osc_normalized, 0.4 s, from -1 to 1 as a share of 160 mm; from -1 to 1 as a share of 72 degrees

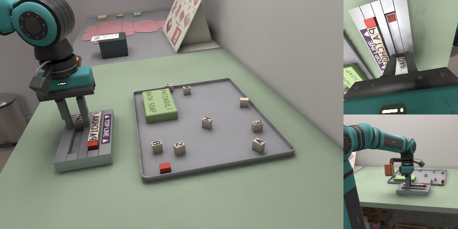R 494 8 43, 0 0 -100, -97 -25 0, 26. Camera 769 -464 349, -10 85 -52, 99 7 -8

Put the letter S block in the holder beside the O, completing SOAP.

[0.129, -0.038, 0.152, 0.000, 0.001, 0.021, 0.53]
